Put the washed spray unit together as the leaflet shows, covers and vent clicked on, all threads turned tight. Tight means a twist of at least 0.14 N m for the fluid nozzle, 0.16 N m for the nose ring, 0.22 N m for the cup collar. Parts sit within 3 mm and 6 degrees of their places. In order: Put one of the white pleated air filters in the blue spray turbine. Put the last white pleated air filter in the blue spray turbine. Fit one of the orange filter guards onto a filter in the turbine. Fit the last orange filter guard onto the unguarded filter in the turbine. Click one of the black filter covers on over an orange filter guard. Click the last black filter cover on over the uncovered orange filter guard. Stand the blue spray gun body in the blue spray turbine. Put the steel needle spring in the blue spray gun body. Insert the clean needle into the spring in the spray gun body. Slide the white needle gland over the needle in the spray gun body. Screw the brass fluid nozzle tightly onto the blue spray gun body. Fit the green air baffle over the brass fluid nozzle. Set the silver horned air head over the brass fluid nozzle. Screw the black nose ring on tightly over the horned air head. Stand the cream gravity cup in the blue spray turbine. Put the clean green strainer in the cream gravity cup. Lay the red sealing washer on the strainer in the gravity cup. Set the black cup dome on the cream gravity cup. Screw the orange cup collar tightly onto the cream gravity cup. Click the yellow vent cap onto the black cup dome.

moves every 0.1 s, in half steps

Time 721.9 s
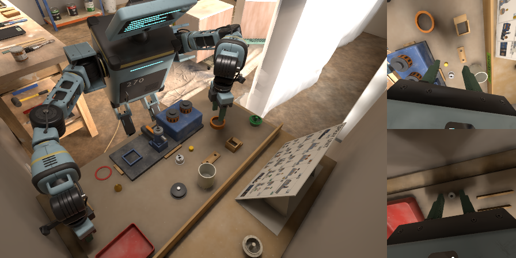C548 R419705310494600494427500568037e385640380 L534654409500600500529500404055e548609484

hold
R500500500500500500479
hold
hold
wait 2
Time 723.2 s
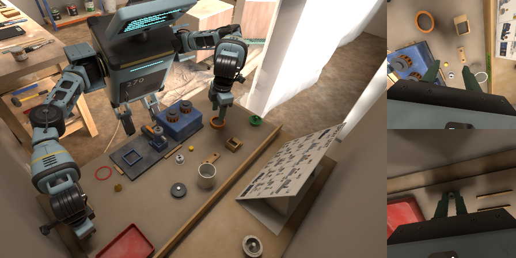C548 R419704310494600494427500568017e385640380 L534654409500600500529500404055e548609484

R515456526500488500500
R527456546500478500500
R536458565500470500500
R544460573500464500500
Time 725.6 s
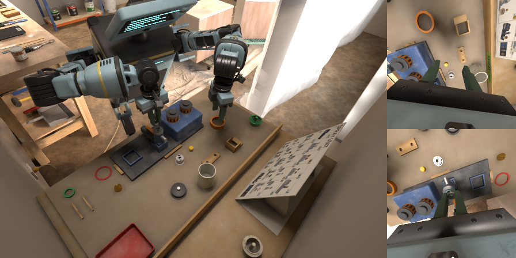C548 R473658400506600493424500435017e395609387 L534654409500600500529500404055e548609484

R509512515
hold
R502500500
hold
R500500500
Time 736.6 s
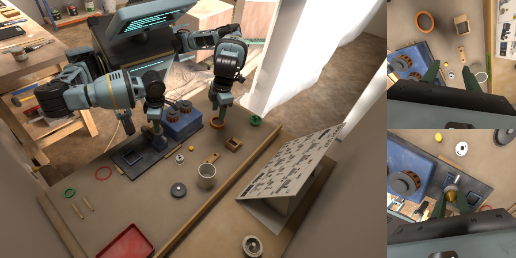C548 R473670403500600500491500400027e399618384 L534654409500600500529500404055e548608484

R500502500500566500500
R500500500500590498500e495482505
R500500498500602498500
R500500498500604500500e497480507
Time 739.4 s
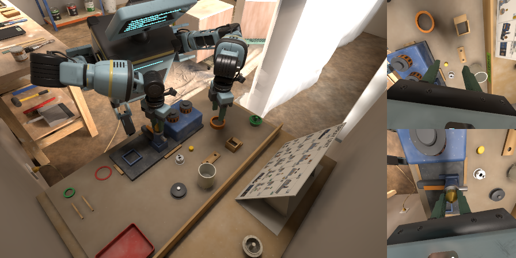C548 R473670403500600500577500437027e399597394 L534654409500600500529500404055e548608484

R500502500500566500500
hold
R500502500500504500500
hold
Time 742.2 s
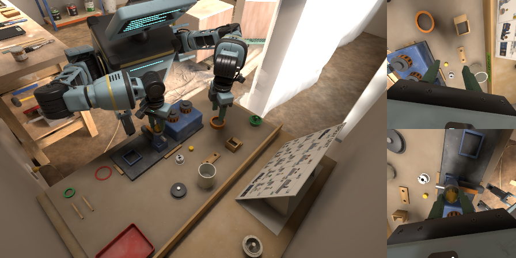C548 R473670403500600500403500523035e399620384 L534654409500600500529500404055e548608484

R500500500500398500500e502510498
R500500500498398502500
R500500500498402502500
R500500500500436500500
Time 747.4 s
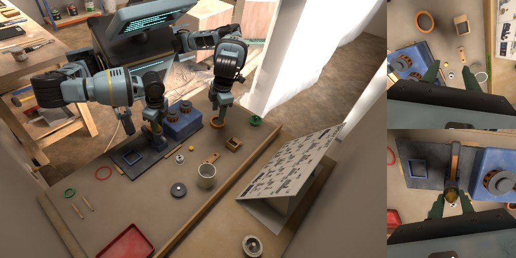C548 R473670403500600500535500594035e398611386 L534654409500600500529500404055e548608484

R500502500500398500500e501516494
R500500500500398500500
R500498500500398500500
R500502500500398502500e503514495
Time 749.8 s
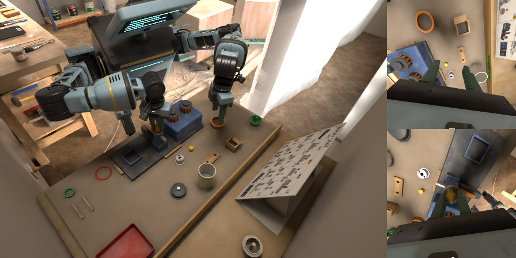C548 R473670403500600500403500523027e399620384 L534654409500600500529500404055e548608484

R500500500500602500500
R500500500500602498500e497478507
R500500500500604498500
R500500500500602500500
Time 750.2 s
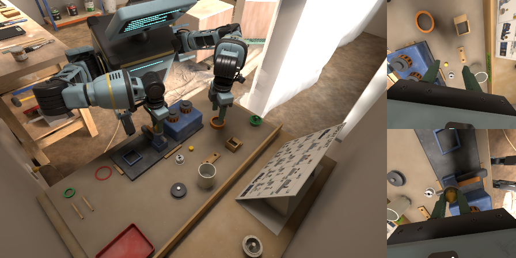C548 R473670403500600500446500584027e398616385 L534654409500600500529500404055e548608484

R500500500500602500500
R500500500500602500500e499478508
R500500500500602500500
R500500500498602500500
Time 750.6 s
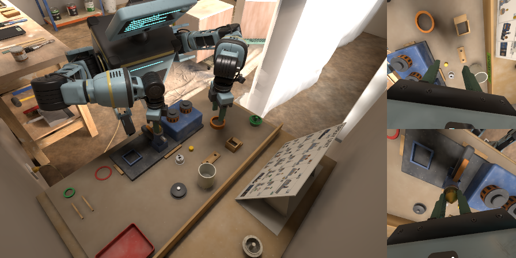C548 R473671403500600501518499598027e398612386 L534654409500600500529500404055e548608484

R500500500498602500500
R500500500500604500500e500476510
R500500500500604500500
R500500500498602500500
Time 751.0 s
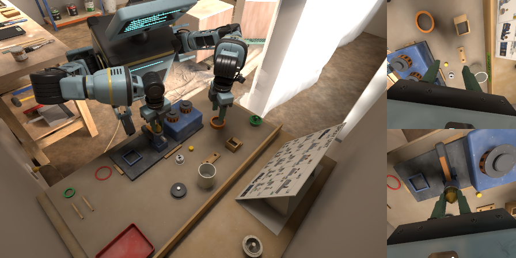C548 R473671403500600501581500558027e398608388 L534654409500600500529500404055e548608484

R500500500498602500500
R500500500500602500500
R500500500500602500500e503474514
R500500500500602500500
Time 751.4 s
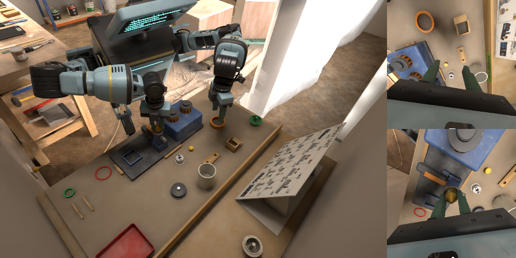C548 R473671403500600500599500486027e398603390 L534654409500600500529500404055e548608484

R500500500500602500500
R500500500500602500500
R500500500500596500500e503472518
R500500500500560500500
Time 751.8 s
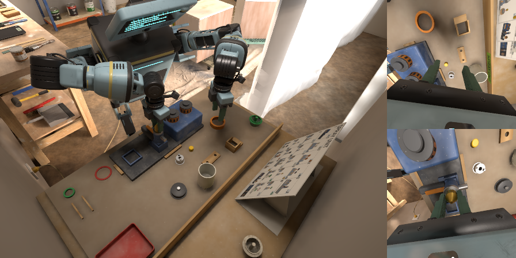C548 R473671403500600500563500423027e399598393 L534654409500600500529500404055e548608484

R500500500500522500500
hold
hold
R500500500500480500510
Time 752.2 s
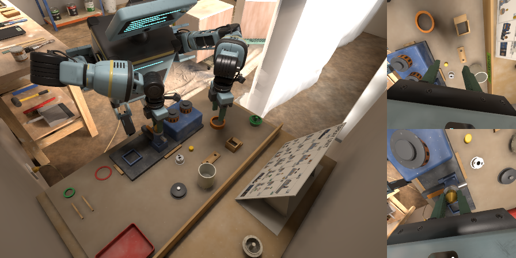C548 R473671403500600500556500417027e399597394 L534654409500600500529500404055e548608484

R500500500500458500508
R498500500500430500500
R500500500500406500500
R500500500500396502500e502522487
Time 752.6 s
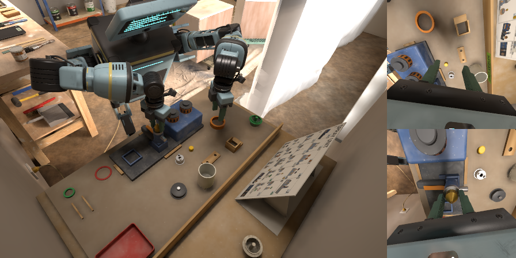C548 R473670404500600500588500453035e398601391 L534654409500600500529500404055e548608484

R500500500498394500500
R500500500500394500500
R500502500500394500500
R500500500500394500500e498520490
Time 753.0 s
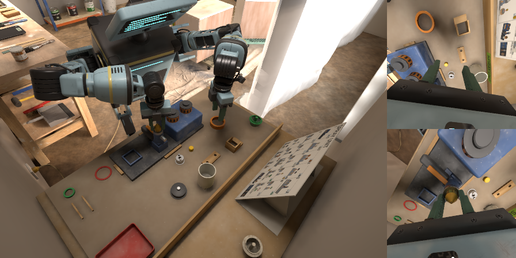C548 R473671403500600500596500529035e398607388 L534654409500600500529500404055e548608484

R500500500500394500500
R500500500500394500500
R500500500500394500500
R500500500498394502500e503516493
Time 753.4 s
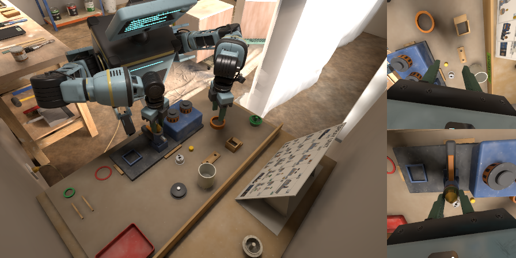C548 R473670403500600500546500589035e398612386 L534654409500600500529500404055e548608484

R500500500498394500500
R500500500500394500500
R500500500500394502500e501518494
R500500498500394502500
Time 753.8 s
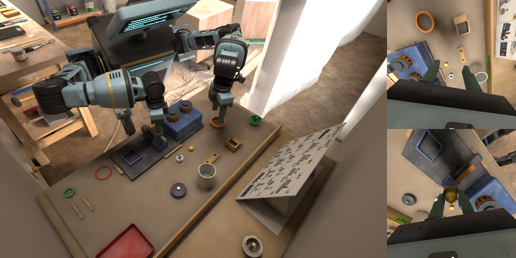C548 R473671403500600500470500595035e398615385 L534654409500600500529500404055e548608484

R502500500500394500500e501514496
R500500500500394500500
R500500500500394502500
R500500500500394502500e501514496
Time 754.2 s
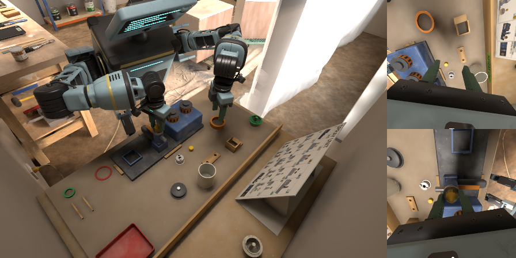C548 R473670403500600500411500545035e399619384 L534654409500600500529500404055e548608484

R500502500500394500500
R500500500500394500500
R500500500500394502500e504512497
R500500500500394502500
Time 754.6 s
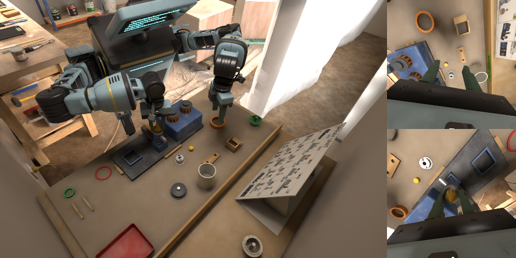C548 R473670403500600500405500468035e399622383 L534654409500600500529500404055e548608484

R500500502500394500500
R500500500500394500500
R500500498500396500500e502512498
R500502500500394500500
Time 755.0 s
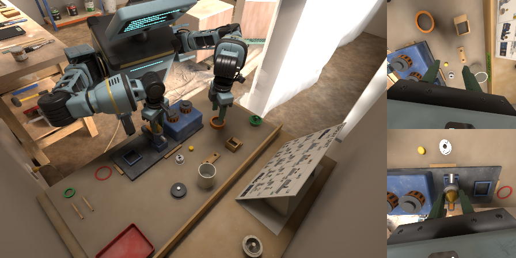C548 R473671403500600500455500410035e400626382 L534654409500600500529500404055e548608484

R500500500500400500500
R500500500498438502500
R502500500498478500500
R500500500500496500500
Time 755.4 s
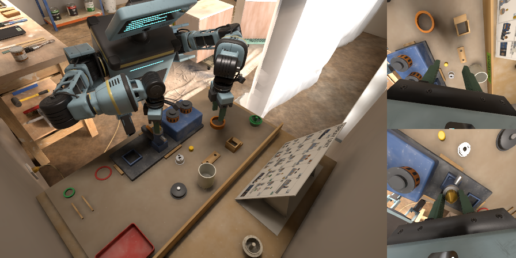C548 R473671403500600500502500400035e400627382 L534654409500600500529500404055e548608484

hold
R500500500
R500500500500504500481
R500500500500520500500e498492500
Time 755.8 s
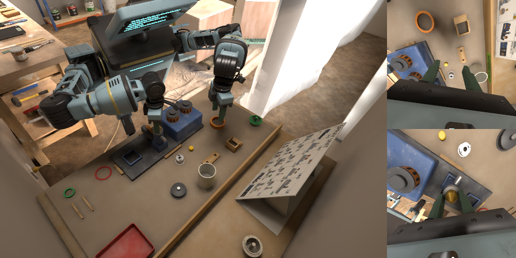C548 R473671403500600500501500400034e400628382 L534654409500600500529500404055e548608484

R500500500500542500500
R500500500500572500500
R500500500500596500500e496486503
R500500500500606500500
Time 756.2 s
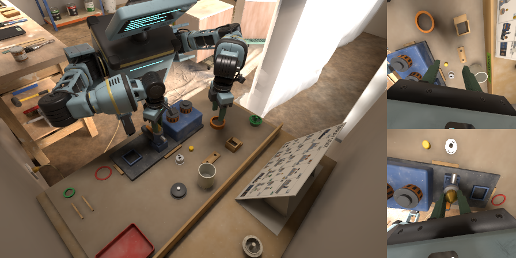C548 R473671403500600500453500412027e400625382 L534654409500600500529500404055e548608484

R500500500500608498500
R500500500500608498500e499482504
R500500500500610500500
R500500500500610500500
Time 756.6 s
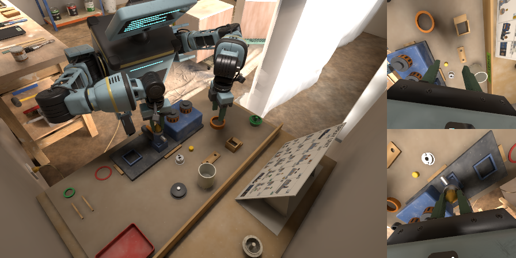C548 R473671403500600500404500473027e399622383 L534654409500600500529500404055e548608484

R500500500500610500500e499484504
R500500500500610500500
R500500500500610500500
R500500500500608500500e501482506
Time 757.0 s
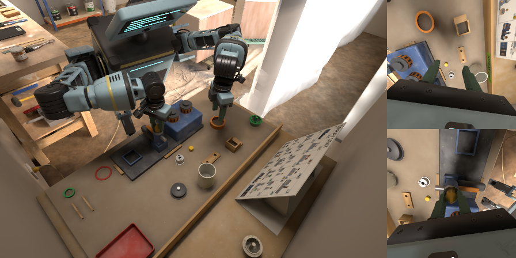C548 R473671403500600500415500552027e399619384 L534654409500600500529500404055e548608484

R500500500500608500500
R500500500500610500500
R500500500498610500500e499480506
R500500500498608500500
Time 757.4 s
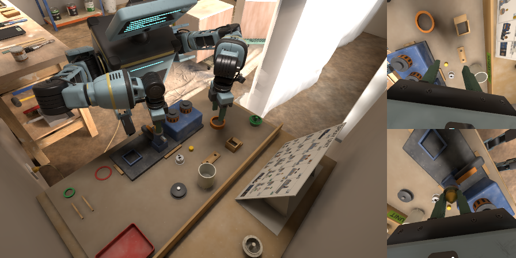C548 R473671403500600500479500598027e398615385 L534654409500600500529500404055e548608484

R500500500500608500500e498476509
R500500500500610500500
R500500500500610500500
R500500500498610500500e502476510
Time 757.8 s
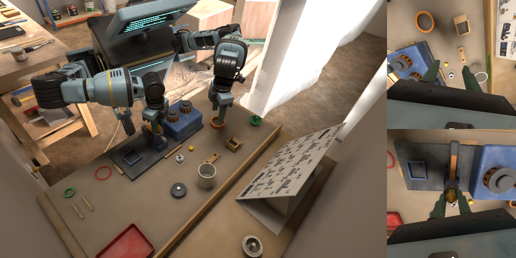C548 R473671403500600501556499583027e398611387 L534654409500600500529500404055e548608484

R500500500498610500500
R500500500500606500500
R500500500500596500500e500478510
R500500500500566500500
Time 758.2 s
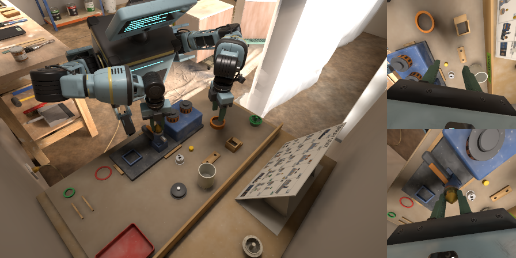C548 R473671403500600500598500521028e398606389 L534654409500600500529500404055e548608484

R500500500500530500500
R500500500500510500500
hold
hold
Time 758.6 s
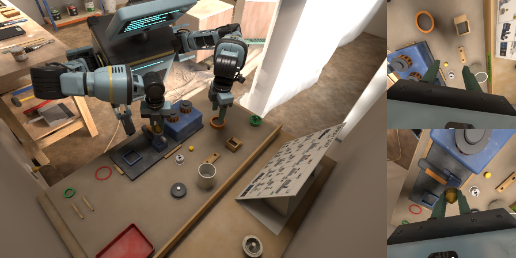C548 R473671403500600500600500507027e398605389 L534654409500600500529500404055e548608484

hold
hold
R500500500500526500500
R500500500500548500500
R498500500500538500500
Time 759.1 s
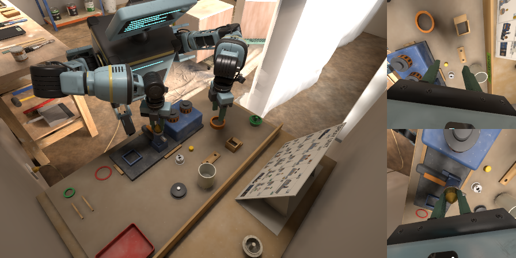C548 R473671403500600500599500487027e398604390 L534654409500600500529500404055e548608484

R498500500500522500500
hold
hold
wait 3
R498500498500504500516
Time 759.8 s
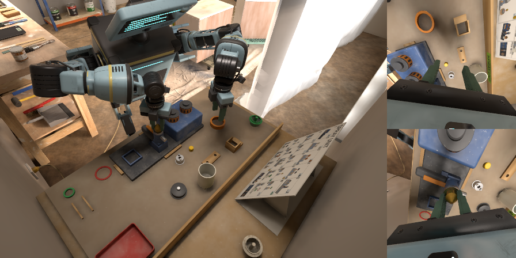C548 R473671404500600500598500482027e398604390 L534654409500600500529500404055e548608484

hold
hold
hold
hold
hold
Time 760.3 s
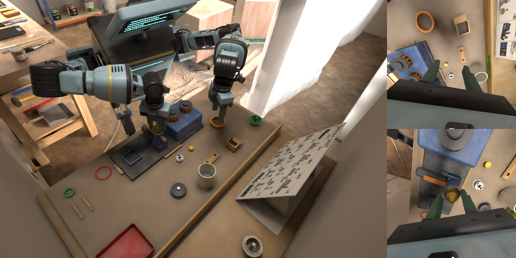C548 R473671403500600500598500480043e398604390 L534654409500600500529500404055e548608484

R495480497500502500500
R486458490500506500503
R477440484500514500500
R468440479500520500500e464494501
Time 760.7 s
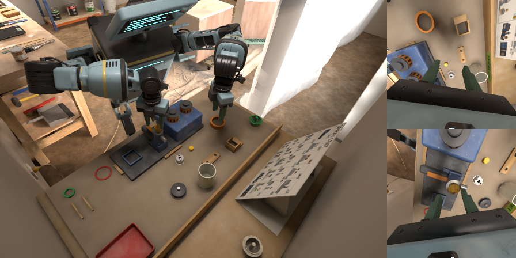C548 R470663401500600500597500475046e394601391 L534654409500600500529500404055e548608484

R461464475500528500500e458506495
R453500466500534500500e453522488
R441524458500536500500
R432536451500536500504
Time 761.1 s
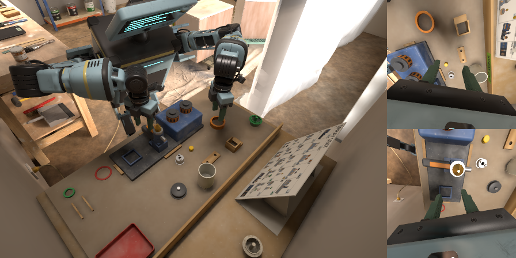C548 R460661394500600500588500453046e383605389 L534654409500600500529500404055e548608484

R430538452500536500500
R435534455500538500504
R437532457500538500500
R437534457500538502500
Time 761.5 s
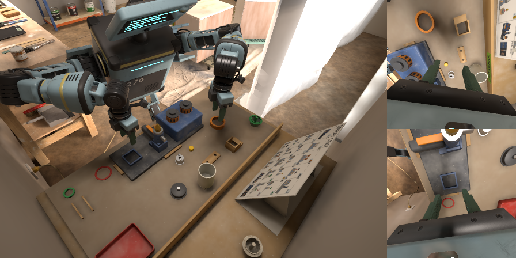C548 R445668384501600500572500430051e368611388 L534654409500600500529500404055e548608484

R437534457500538502500
R439534456500536500503
R437534457500536500500
R437534457500538500500
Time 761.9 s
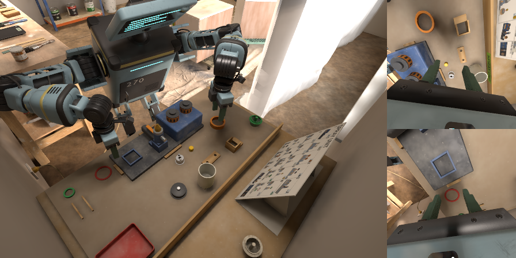C548 R432676375500600501550500413054e356619390 L534654409500600500529500404055e548608484

R437534457498538500500
R439534456498538500500e455542512
R439532456500538500500
R437534455500538500504
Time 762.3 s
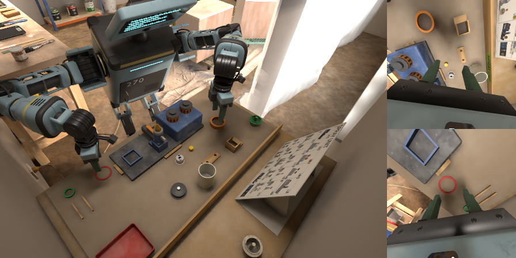C548 R418683366500600500523500403054e346627393 L534654409500600500529500404055e548608484

R437534455500538500500
R437534457500536500503
R437534457500536500500
R439532458500536500500
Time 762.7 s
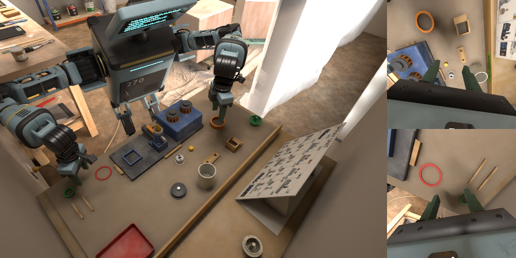C548 R404691356501600500495500400059e339633397 L534654409500600500529500404055e548608484

R444530461500534502500
R451526466500530500500
R462520472498522500500
R474512482498516500500
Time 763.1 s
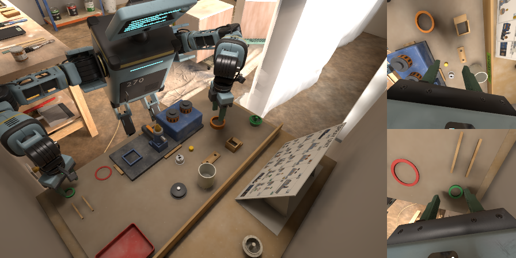C548 R393696349500600500473500404059e336636399 L534654409500600500529500404055e548608484

R488506490
R497502496500502500500
hold
hold
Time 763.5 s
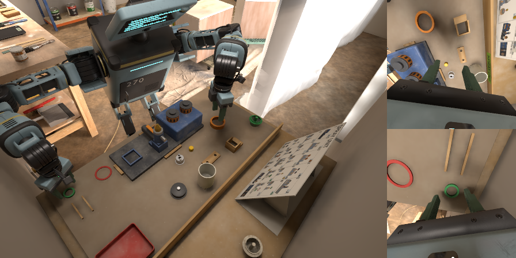C548 R392697347500600500469500405059e335636399 L534654409500600500529500404055e548608484

R500500500
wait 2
R498518500
R494534501
R494538501
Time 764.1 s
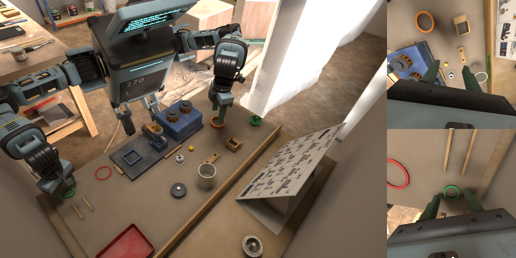C548 R391702348500600500469500405059e335637399 L534654409500600500529500404055e548608484

R498530500
R500518502
hold
R500500500
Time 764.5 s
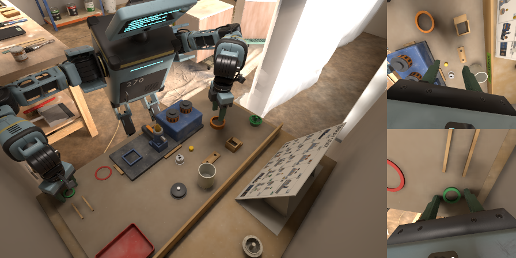C548 R391705348500600500469500405059e335638399 L534654409500600500529500404055e548608484

R500500500500500500480
R500500500
hold
hold
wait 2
